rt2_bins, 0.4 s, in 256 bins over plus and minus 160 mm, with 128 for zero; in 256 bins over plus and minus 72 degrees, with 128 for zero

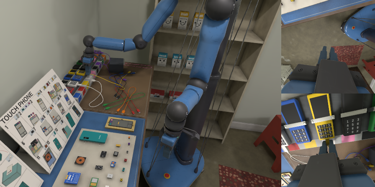R 588 -315 93, 8 -3 -100, -38 -92 0, 11. L 325 468 112, 0 0 -100, -72 -70 0, 13. Base. Camera 649 984 792, -27 -79 -55, -96 28 8

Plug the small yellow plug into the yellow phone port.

0 127 128 128 128 128 128 199 128 128 128 128 128 128 219 128 128 128
